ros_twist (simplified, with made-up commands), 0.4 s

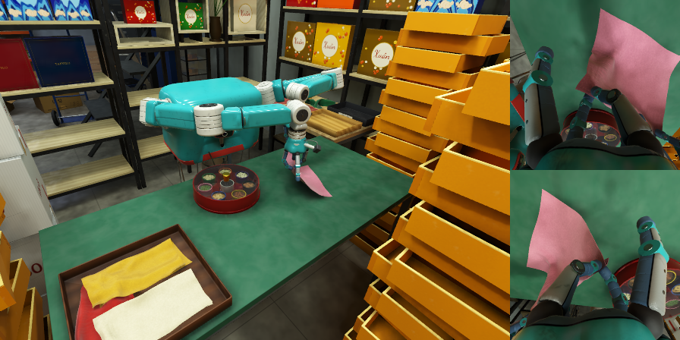R 495 86 134, 6 6 -100, -61 -79 -8, 0, tips 0 5 119, 75 0 122, 0 17 120, -76 0 122. L 344 202 146, 0 0 -100, 69 72 0, 0, tips 0 1 123, 75 0 122, 0 -8 127, -75 0 122. Base. Camera 1097 -560 648, -68 52 -52, 59 81 4

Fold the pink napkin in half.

right_twist: {linear: {x: -0.011, y: -0.010, z: 0.055}, angular: {x: 0.04, y: 0.01, z: -0.28}}
right_gripper: {position: 0.000}
right_thumb: {thumb_x: 0.000, thumb_y: 0.000, thumb_z: 0.000}
right_index: {index_x: 0.000, index_y: 0.000, index_z: 0.000}
right_middle: {middle_x: 0.000, middle_y: 0.000, middle_z: 0.000}
right_ring: {ring_x: 0.000, ring_y: 0.000, ring_z: 0.000}
left_twist: {linear: {x: 0.026, y: 0.033, z: 0.055}, angular: {x: 0.00, y: 0.00, z: -0.26}}
left_gripper: {position: 0.000}
left_thumb: {thumb_x: 0.000, thumb_y: 0.000, thumb_z: 0.000}
left_index: {index_x: 0.000, index_y: 0.000, index_z: 0.000}
left_middle: {middle_x: 0.000, middle_y: 0.000, middle_z: 0.000}
left_ring: {ring_x: 0.000, ring_y: 0.000, ring_z: 0.000}
cmd_vel: {linear: {x: 0.000, y: 0.000}, angular: {z: 0.000}}
